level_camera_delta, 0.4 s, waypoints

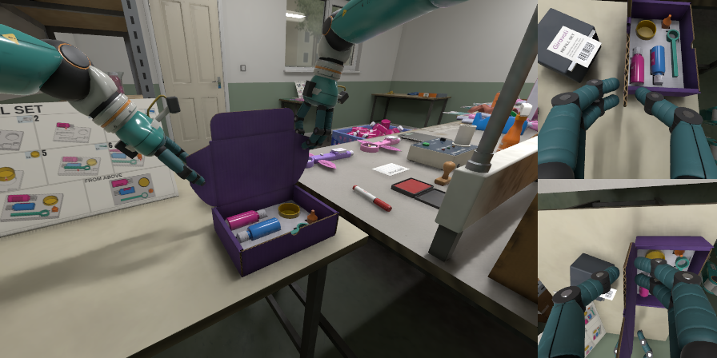R 90 143 533, -24 97 4, 50 15 -85, 17, tips 0 -18 146, 12 16 147, -12 16 147. L -146 176 394, 54 78 31, 50 0 -86, 18, tips 0 18 146, 12 -17 146, -12 -17 146. Base. Head -20 25. Camera 322, 0 42 91, 100 0 0

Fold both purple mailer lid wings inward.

R500500500500500500495t500506500i500496500m500496500 L500501499500500500495t500495500i500504500m500504500 B500500500
